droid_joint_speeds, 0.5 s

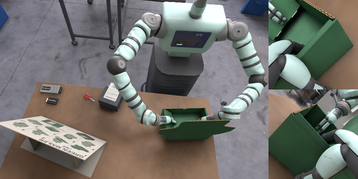R joints 86 50 -111 84 -14 40 59, 475 -94 38, -2 27 -96, -7 96 27, 62, tips 12 2 105, 17 77 105, 3 77 105. L joints 48 43 -47 95 99 -85 -14, 459 130 22, -1 18 -98, -7 98 18, 65, tips 13 1 105, 17 -79 106, 3 -76 105. Torso joints 252. Base. Camera 849 -314 1023, -52 2 -86, -3 100 4

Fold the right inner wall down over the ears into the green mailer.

[0.08, -0.06, -0.13, -0.01, -0.05, -0.09, 0.11, 0.23, 0.000, 0.000, 0.000, 0.002, 0.000, -0.002, 0.000, 0.000, 0.000, 0.00, 0.00, 0.00, 0.00, 0.00, 0.00, 0.00, 0.30, 0.000, -0.013, 0.000, 0.000, 0.008, -0.001, 0.000, 0.000, 0.000, 0.000, 0.000, 0.000, 0.000]
